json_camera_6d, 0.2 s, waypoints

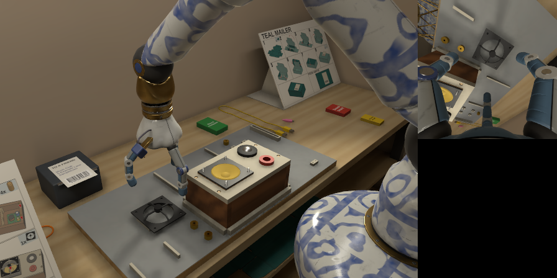R -99 80 788, 1 87 49, -68 -35 64, 114, tips 0 -65 147, 56 32 147, -56 32 146. Base. Camera 584, 0 -87 -49
{"arm": {"position": [-0.099, 0.080, 0.788], "rotation": [-0.730, 0.340, -0.593, -0.683, -0.350, 0.641], "gripper": 0.114, "thumb": [0.000, -0.065, 0.147], "index": [0.056, 0.032, 0.147], "middle": [-0.056, 0.032, 0.146]}, "base": [0.000, 0.000, 0.000]}

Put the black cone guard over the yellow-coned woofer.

{"arm": {"position": [-0.116, 0.115, 0.803], "rotation": [-0.731, 0.337, -0.594, -0.683, -0.363, 0.634], "gripper": 0.114, "thumb": [0.000, -0.064, 0.147], "index": [0.057, 0.032, 0.147], "middle": [-0.057, 0.032, 0.146]}, "base": [0.000, 0.000, 0.000]}
